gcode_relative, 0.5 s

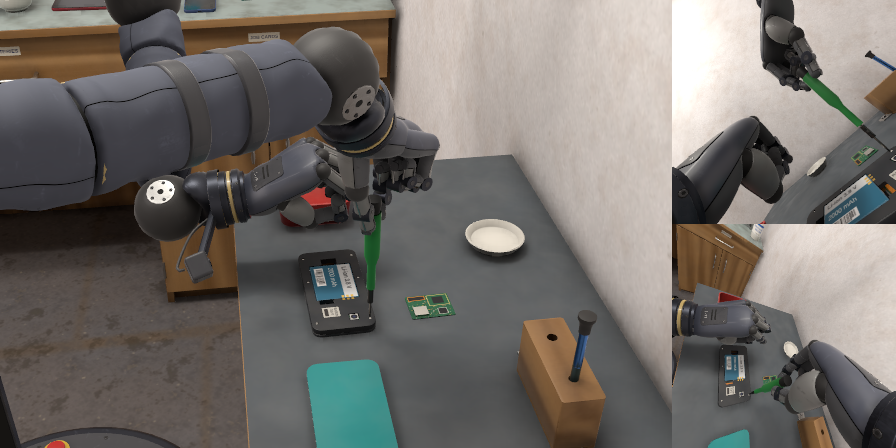R 496 -152 1022, 3 2 -100, 40 92 3, 2, tips 18 34 124, 17 58 125, 6 45 63, -10 43 56, -22 42 50. L 485 -37 959, 84 25 -49, -51 3 -86, 0, tips 21 -44 80, 18 -48 125, 6 -43 74, -10 -40 67, -22 -39 60. Base. Camera 509 -868 1489, -6 83 -56, 100 7 -1

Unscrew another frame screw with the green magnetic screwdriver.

T1 G91 G1 X-1.1 Y0.3 Z6.5 A0.0 B-0.1 C-1.0 S0.0
